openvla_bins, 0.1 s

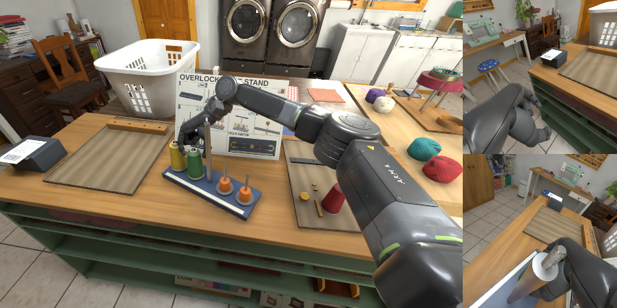R -117 -3 625, -7 90 44, -99 -12 9, 32, tips 15 14 125, 15 79 125, 7 43 70, -10 40 62, -22 41 55. L -536 180 381, 26 43 87, 79 43 -45, 26, tips 15 -19 124, 15 -75 126, 7 -43 74, -10 -41 66, -21 -39 60. Base. Head -22 36. Camera 1336, 3 -75 -66

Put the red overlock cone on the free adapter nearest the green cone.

128 128 128 128 128 128 86 128 128 128 128 128 128 128 129 130 128 128 129 128 128 128 128 128 128 128 128 128 70 128 128 128 128 128 128 128 128 128 128 128 128 128 128 128 128 128 128 128 128
